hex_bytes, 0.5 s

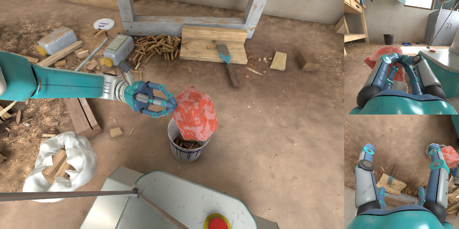R 339 111 315, 1 100 0, -95 0 33, 126, tips 0 -73 123, 72 0 123, 0 72 123, -72 0 123. L -4 315 242, 85 -20 -48, -46 -73 -51, 1, tips 0 5 121, 7 0 123, 0 -10 124, -6 0 122. Camera 587, 0 83 56, 100 0 0

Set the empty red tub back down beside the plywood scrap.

8008008008008008000008008008008008008008008008008008008008067F87E47C383A809FFF800800800800800800800800800800800800
